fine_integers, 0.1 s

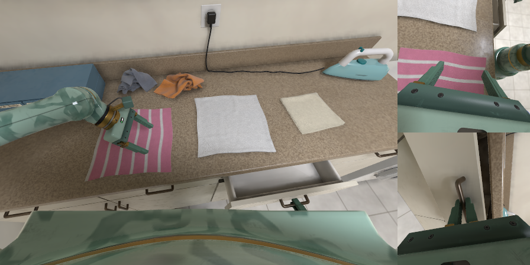R 192 -361 818, 90 15 -41, 41 6 91, 11. L 373 177 997, 0 -57 -82, -100 1 -1, 89. Base. Head 0 58. Camera 105 1 1462, 53 0 -85, 0 -100 0
19215,-36133,81849,14094,16608,10758,1069,37319,17724,99714,18652,-18876,5930,8933,0,0,0,-5,10133

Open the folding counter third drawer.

16577,-36830,81733,14174,16691,10702,0,37309,17678,99725,18657,-18882,5927,8933,0,0,0,-10,10131
